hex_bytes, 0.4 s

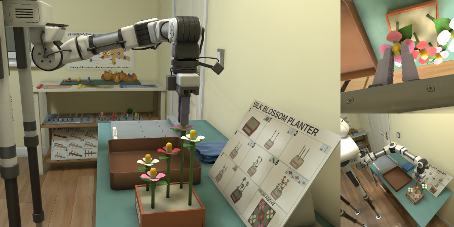R 39 211 829, 1 100 0, 20 0 -98, 13. Base. Camera 466, 1 23 97, 100 -2 0

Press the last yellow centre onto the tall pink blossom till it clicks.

7FE80179E800800800EF4800800800
